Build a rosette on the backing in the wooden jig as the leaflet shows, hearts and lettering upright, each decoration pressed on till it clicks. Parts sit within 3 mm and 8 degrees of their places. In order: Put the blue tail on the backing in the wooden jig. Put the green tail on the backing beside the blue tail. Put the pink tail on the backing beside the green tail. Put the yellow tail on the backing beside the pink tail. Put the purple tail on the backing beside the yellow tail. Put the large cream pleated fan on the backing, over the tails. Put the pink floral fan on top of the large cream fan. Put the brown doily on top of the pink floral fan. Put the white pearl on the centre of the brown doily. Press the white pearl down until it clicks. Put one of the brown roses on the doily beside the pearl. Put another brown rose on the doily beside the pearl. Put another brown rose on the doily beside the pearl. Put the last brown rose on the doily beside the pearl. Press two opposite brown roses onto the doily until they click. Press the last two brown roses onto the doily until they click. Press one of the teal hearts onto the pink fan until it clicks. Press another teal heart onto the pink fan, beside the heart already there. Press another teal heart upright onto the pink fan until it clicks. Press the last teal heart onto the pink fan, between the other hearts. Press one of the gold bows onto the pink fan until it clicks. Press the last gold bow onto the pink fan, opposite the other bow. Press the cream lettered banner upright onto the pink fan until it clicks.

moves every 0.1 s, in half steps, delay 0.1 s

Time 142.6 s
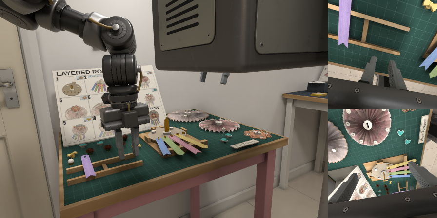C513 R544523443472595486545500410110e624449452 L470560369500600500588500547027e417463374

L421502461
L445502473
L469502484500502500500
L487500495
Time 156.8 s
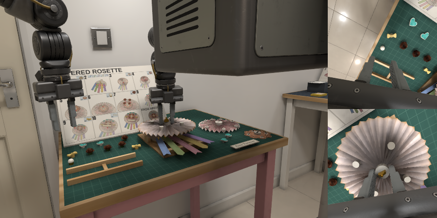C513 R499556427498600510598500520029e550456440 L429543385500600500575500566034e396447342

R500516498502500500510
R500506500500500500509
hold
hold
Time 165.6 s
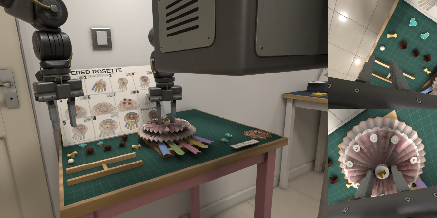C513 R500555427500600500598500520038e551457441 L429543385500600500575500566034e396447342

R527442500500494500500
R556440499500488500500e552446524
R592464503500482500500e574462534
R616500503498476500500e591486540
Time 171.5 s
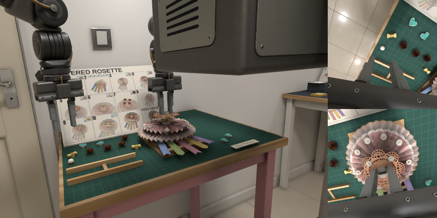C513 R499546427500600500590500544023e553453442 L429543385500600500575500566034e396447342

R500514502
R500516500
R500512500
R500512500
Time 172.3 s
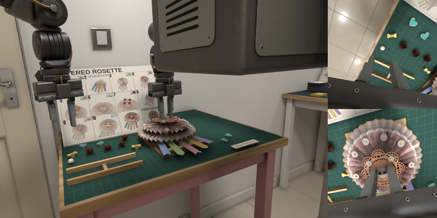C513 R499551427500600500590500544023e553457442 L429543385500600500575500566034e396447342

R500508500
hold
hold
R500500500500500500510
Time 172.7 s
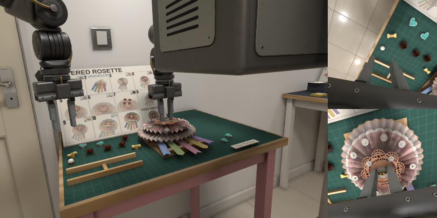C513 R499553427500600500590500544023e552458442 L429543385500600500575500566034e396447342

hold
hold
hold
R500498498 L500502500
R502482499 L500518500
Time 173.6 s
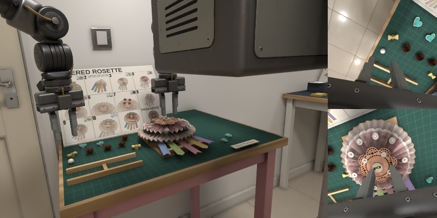C513 R504547427500600501595500530033e555453444 L428552385500600500575500566034e396451344

R612492504498586500500e594500538 L504544501
R614496504498590500500e600506536 L501520502
R612496504500590500500e593486526
R610494503500590500500e594478520
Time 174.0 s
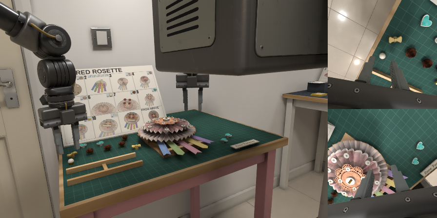C513 R527545428499600500596501471038e574451451 L429560385500600500575500566034e397457346

R611494501499588498500e597486517
R613496502498590500500e606498513 L500500498
R608494505500586500500
R598496504500578500500
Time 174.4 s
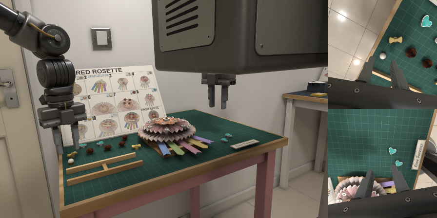C513 R549544428499600501560501420038e594448454 L429560385500600500575500566034e397457346

R582496503499564498500
R557498501499546498500
R537498500500530500500
R516500500500514500500
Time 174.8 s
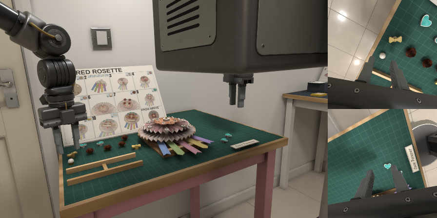C513 R564543429500600500524500403038e611448454 L429560385500600500575500566034e397457346

R506500501
hold
hold
hold
L500516500
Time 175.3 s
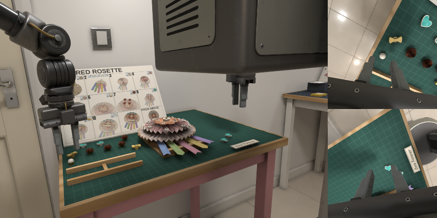C513 R565543429500600500520500402038e614448454 L429560385500600500575500566034e397457346

L500534500500502500500
L500546498
L500544500
L500530500
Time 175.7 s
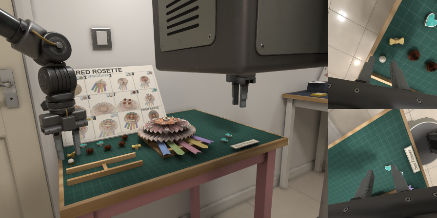C513 R565543429500600500520500402038e614448454 L429566385500600500575500566034e397461347

L502516500
hold
hold
hold
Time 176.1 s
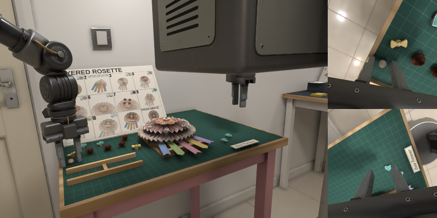C513 R565543429500600500520500402038e614448454 L429570385500600500575500566034e398464347

L498500500500500500474
hold
hold
hold
hold
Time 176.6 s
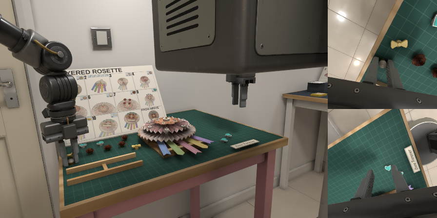C513 R565543429500600500520500402038e614448454 L429570385500600500575500566015e398464347

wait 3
L511486505
L527474515
L558464534
L586462553
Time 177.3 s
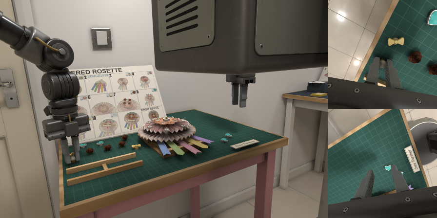C513 R565543429500600500520500402038e614448454 L431567386500600500575500566014e398463349

L606462564e562482597
R502500500 L612466567e571482599
L615464568e578480598
L612464565e584484588
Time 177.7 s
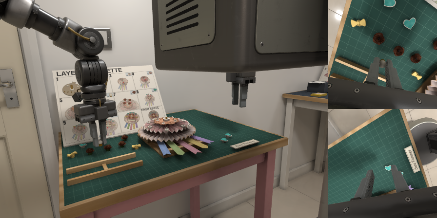C513 R565543429500600500520500402038e614448454 L451560398500600500575500566014e410459366

L614464566500500498500e588478582
L614466566e596482574
L614464568
L610466565
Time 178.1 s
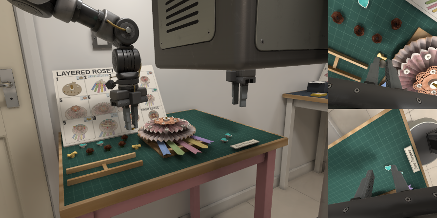C513 R565543429500600500520500402038e614448454 L474553412500600500575500566014e428455383

L601464561
L585474549
L560482535
L538488523
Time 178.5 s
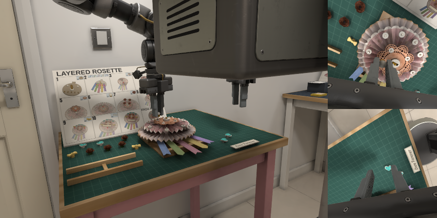C513 R565543429500600500520500402038e614448454 L494546424500600500575500566014e447453394

L518494512
hold
hold
hold
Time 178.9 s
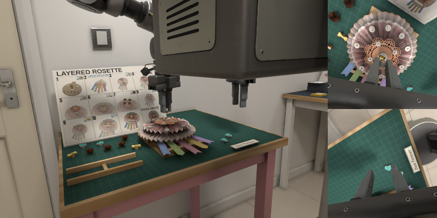C513 R565543429500600500520500402038e614448454 L499545427500600500575500566014e453452396

L500512498
L500522498
L500522498
L500516500
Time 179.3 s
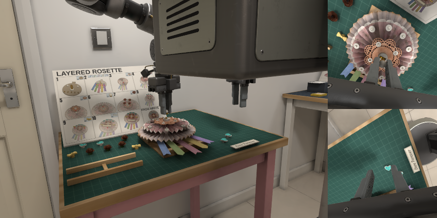C513 R565543429500600500520500402038e614448454 L500547426500600500575500566014e453454396

L500512500
L500510500
L500506500
L500504500
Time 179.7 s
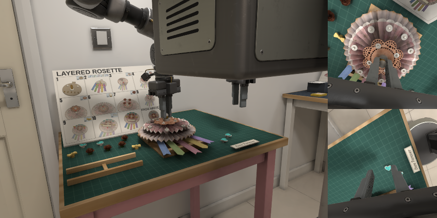C513 R565543429500600500520500402038e614448454 L500550427500600500575500566014e453456396

hold
hold
L498502500500500500510
hold
hold
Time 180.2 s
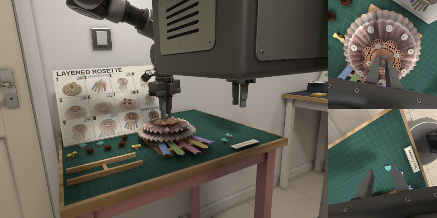C513 R565543429500600500520500402038e614448454 L499550427500600500575500566020e453456396

L500502500
L500488500
L500466500
L500460500
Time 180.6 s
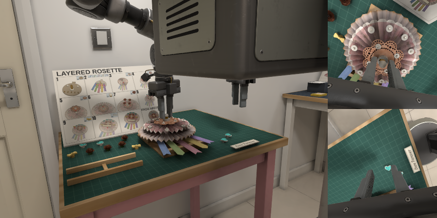C513 R565543429500600500520500402038e614448454 L499549427500600500575500566024e453456396

hold
L500494498
hold
L500500500498500500482
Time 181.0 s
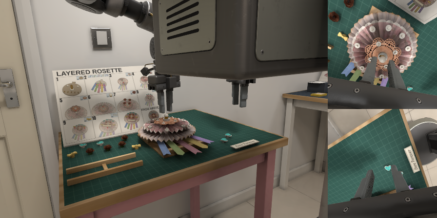C513 R565543429500600500520500402038e614448454 L499545426500600500575500566024e452453396

hold
hold
hold
hold
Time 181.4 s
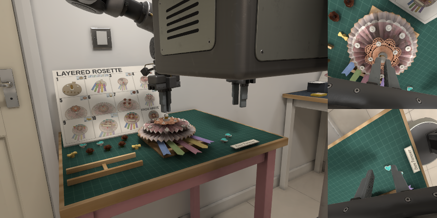C513 R565543429500600500520500402038e614448454 L499545427500600499575500566003e453453396

hold
L500502500
L500508500
L500510500
L500510500
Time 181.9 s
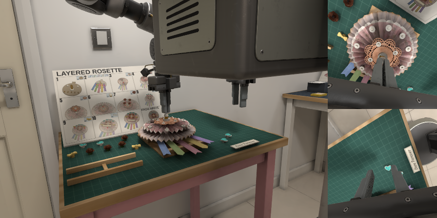C513 R565543429500600500520500402038e614448454 L499546427500600499575500566003e453453396

L500506500
hold
hold
hold
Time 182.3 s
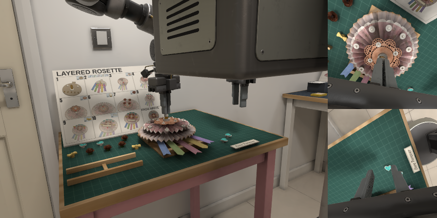C513 R565543429500600500520500402038e614448454 L499546427500600499575500566003e453454396

L500508500
L500512500
hold
hold
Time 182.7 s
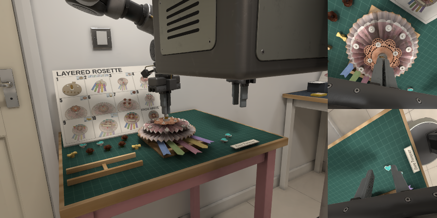C513 R565543429500600500520500402038e614448454 L500547427500600500575500566003e453454396

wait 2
L500512500
Le506502501
hold
L500512500500500500500
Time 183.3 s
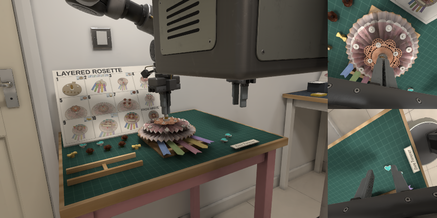C513 R565543429500600500520500402038e614448454 L499547427500600500575500566003e453454396

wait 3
L500514500
hold
hold
L500504500
L498494500
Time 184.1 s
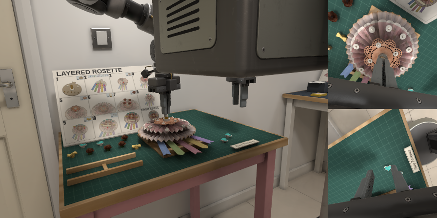C513 R565543429500600500520500402038e614448454 L499547427500600500575500566003e453453396

L486484499500496500500
L467476500500492500500e478470491
L428486500500486500500e452464478
L393502502500480500537e431482469
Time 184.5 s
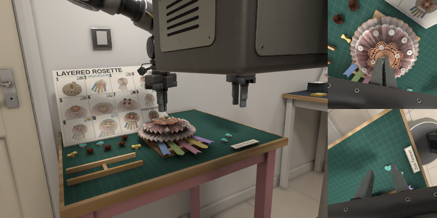C513 R565543429500600500520500402038e614448454 L495543427500600500573500568003e451451395

L372528501500476500500e417514462
L372546503500476500500e424526464
L389560501500480500500e438538467
L411556502500484500500e455538475
